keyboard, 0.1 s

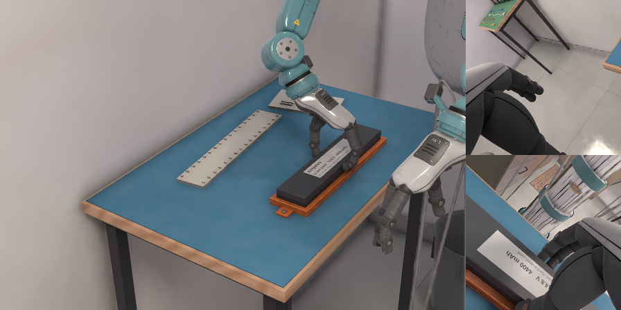R 169 703 1183, 1 100 -1, 81 -1 -59, 54, tips 15 10 125, 21 78 126, 4 79 125. L 229 602 821, 0 100 0, 80 0 60, 96, tips 15 12 123, 21 -106 124, 4 -106 125. Base. Camera 736, -2 51 86, 100 3 0

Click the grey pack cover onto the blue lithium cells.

R> f1 x15 thumb -1 6 -1 index 0 -3 -1 middle 0 -1 -1
